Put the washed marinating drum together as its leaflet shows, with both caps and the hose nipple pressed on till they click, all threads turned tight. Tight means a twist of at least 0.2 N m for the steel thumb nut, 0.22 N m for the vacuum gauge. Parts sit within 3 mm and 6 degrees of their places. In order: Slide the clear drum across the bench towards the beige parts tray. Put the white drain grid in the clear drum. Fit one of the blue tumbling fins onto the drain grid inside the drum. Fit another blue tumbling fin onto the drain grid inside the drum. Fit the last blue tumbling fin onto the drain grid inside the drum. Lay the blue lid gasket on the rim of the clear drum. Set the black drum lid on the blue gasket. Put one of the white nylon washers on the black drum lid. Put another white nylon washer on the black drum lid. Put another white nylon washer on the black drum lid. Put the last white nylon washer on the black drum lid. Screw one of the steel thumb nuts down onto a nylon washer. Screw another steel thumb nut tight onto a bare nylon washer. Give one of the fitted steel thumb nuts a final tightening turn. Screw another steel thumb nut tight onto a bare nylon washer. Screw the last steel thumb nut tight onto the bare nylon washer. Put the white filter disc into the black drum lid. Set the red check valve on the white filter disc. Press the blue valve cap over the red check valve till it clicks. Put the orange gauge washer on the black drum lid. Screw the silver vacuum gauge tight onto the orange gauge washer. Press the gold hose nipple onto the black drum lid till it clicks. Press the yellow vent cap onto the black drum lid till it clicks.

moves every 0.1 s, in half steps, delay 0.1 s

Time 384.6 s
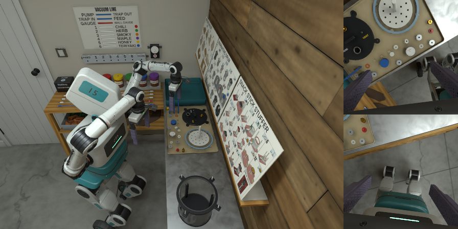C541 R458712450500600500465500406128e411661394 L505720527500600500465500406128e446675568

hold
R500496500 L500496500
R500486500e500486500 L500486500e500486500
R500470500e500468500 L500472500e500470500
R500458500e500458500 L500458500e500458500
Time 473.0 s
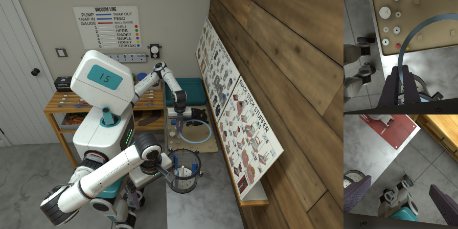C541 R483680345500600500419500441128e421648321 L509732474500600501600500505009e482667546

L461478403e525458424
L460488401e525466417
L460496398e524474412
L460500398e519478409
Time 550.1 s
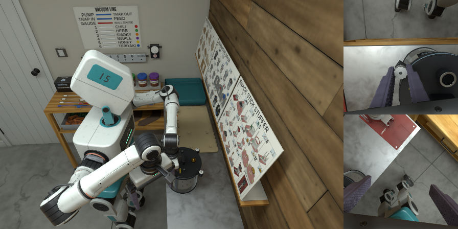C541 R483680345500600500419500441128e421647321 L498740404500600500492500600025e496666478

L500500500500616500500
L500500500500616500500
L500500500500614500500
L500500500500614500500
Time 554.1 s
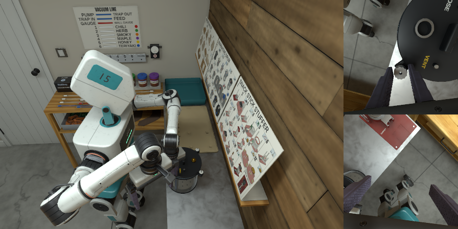C541 R483680345500600500419500441128e421647321 L498740404500600500581500558033e498672479

L500500500500386500500
L500500500500386500500e489474498
L500500500500386500500
L500500500500392500487
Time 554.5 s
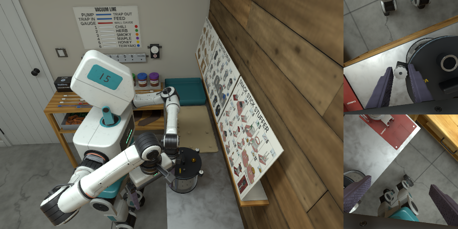C541 R483680345500600500419500441128e421647321 L498740404500600500507500600033e496667479

L500500500500434500500
L500500500500478500500
hold
hold
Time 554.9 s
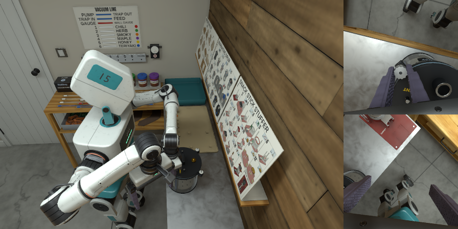C541 R483680345500600500419500441128e421647321 L498740404500600500457500590026e495664478

L500500500500500500494
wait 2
L500500500500550500500
L500500500500598500500
L500500500500614500500
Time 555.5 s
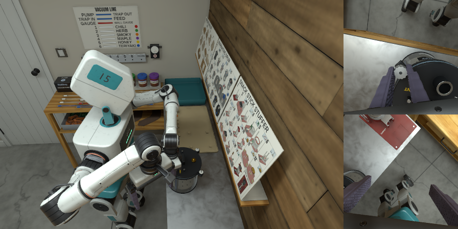C541 R483680345500600500419500441128e421647321 L498740404500600500471500596025e495665478

L500500500500614500500
L500500500500614500500
L500500500500614500500
L500500500500616500500
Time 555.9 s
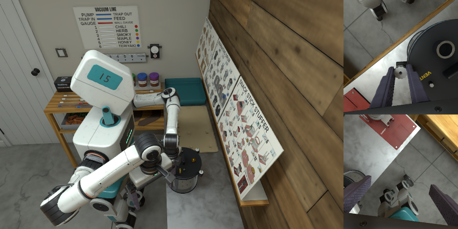C541 R483680345500600500419500441128e421647321 L498740403500600500555500584025e498670479

L500500500500616500500
L500502500500614500500
L501502502500614500500
L501502502500616500500
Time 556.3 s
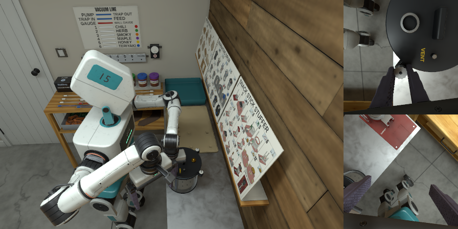C541 R483680345500600500419500441128e421647321 L498740403500600500599500511025e499675479

L501502502500616500500
L501502502500614500500
L501502502500614500500
L501502502500614500500
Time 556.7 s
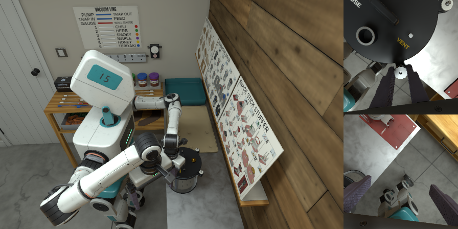C541 R483680345500600500419500441128e421647321 L498740403500600500572500430025e500679479

L501502502500616500500e502508499
L503502500500616500500
L503502500500614500500
L503502500499614498500
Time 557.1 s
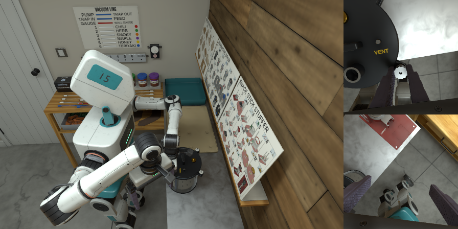C541 R483680345500600500419500441128e421647321 L498740404499600500492500400025e501681478

L502502499499616498500
L502502499500616500500
L502502499500606500510
L502502499500566500507
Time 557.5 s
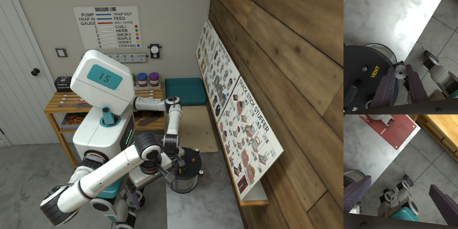C541 R483680345500600500419500441128e421647321 L498740404500600500418500443025e501684478

hold
hold
L500500500500500500500
hold
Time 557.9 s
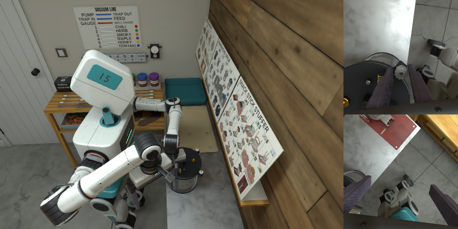C541 R483680345500600500419500441128e421647321 L498741404500600500405500469032e501684478

L497500500500492500500
L499500498500450500500
L500500500500408500500
L500500500500388500500
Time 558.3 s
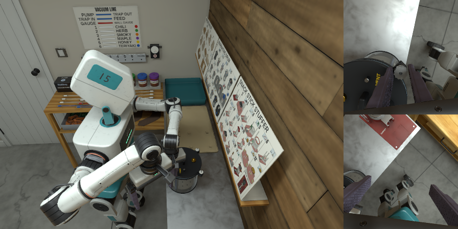C541 R483680345500600500419500441128e421647321 L498741404500600500411500454032e501684478

L500500500500384500500
L500500500500386500500
L500500500500386500500
L500500500500384500500
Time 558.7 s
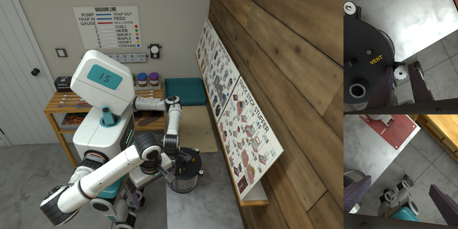C541 R483680345500600500419500441128e421647321 L498741404500600500477500403032e501682478

L500500500500384500500e497484507
L500500500498386501500
L500500500499386498500
L500500500500386500500
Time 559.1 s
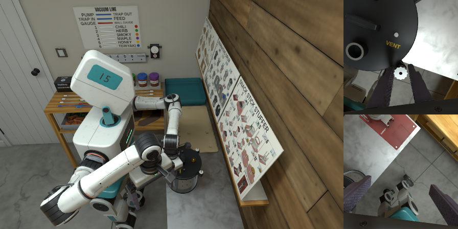C541 R483680345500600500419500441128e421647321 L498741403500600500561500420032e500679478

L500500500500386500500
L502500499500384500500
L500500500500384500500
L500500500500386500500e493476500
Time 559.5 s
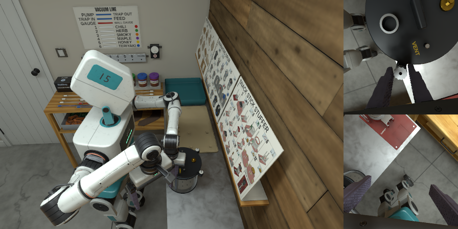C541 R483680345500600500419500441128e421647321 L498741403500600500600500496032e500676478

L500498500500386500500
L500498500499386498500
L500500500499386498500
L500500500500384500500
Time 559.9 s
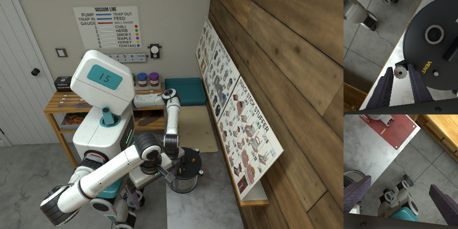C541 R483680345500600500419500441128e421647321 L498741403500600500567500574032e498671479

L500500500500384500500
L500500500500386500500
L498500501500394500488
L500500500500434500500
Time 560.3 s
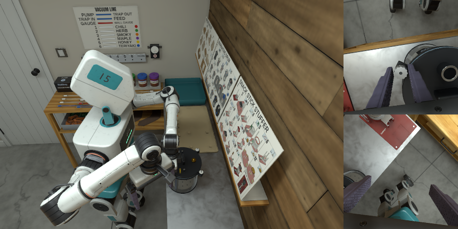C541 R483680345500600500419500441128e421647321 L498741404500600500485500599032e496666478

L500500500500478500500
hold
hold
hold
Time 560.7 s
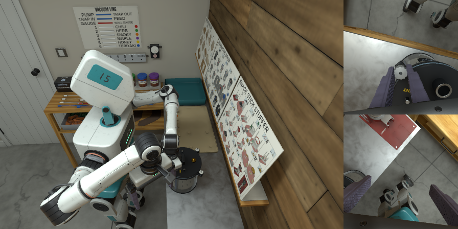C541 R483680345500600500419500441128e421647321 L498741404500600500457500590025e495665478

hold
L500500500500500500494
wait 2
L500500500500548500500
L500500500500598500500
L500500500500614500500
L500500500500614500500
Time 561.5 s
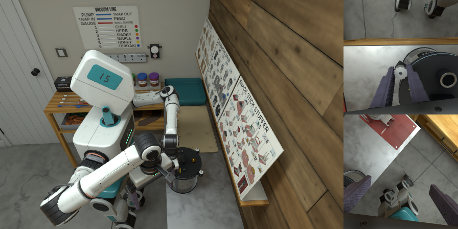C541 R483680345500600500419500441128e421647321 L498741404500600500492500600025e496667478

L500500500500614500500
L500500500500614500500
L500500500500616500500
L500500500500616500500
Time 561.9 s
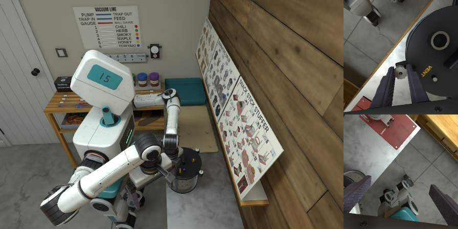C541 R483680345500600500419500441128e421647321 L498741403500600500572500570025e498672479

L500500500500614500500
L500500500500614500500
L500500500500616500500
L500500500500616500500
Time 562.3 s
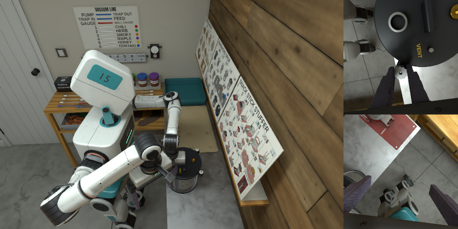C541 R483680345500600500419500441128e421647321 L498741403500600500599500489025e500676479

L500500500500614500500
L500500500500614500500
L500500500500616500500
L500500500500616500500
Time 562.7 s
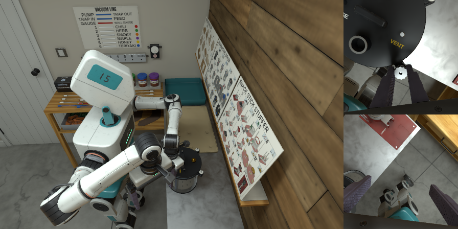C541 R483680345500600500419500441128e421647321 L498741403500600500555500416025e501680479

L500500500500614500500
L500500500500614500500
L500500500500616500500
L500500500500616500500
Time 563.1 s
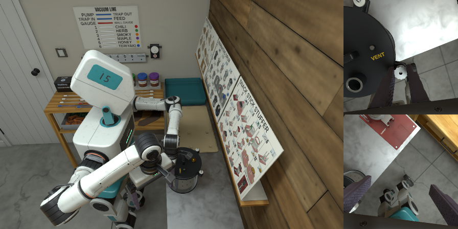C541 R483680345500600500419500441128e421647321 L498741404499600500471500404025e501683478

L500500500500614500500
L500500500500606500510
L500500500500566500508
L500500500500524500500
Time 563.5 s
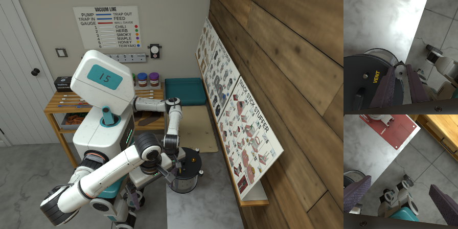C541 R483680345500600500419500441128e421647321 L498741404500600500409500460025e501685478

hold
hold
hold
L500500500500490500500
